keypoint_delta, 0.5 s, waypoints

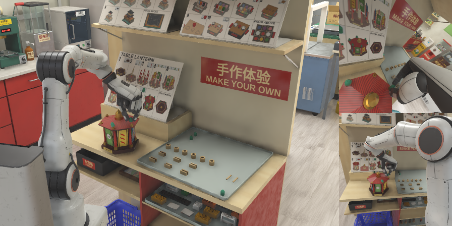R -176 657 1486, -1 100 -3, 100 0 -7, 1, tips 22 51 176, 22 83 178, 10 64 89, -15 61 79, -31 59 72. Base. Camera 831, 0 39 92, 100 0 0

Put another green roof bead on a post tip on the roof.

R502501499504501501495501501t501511497i501489497m500500500r500500499l501499501 B500500500
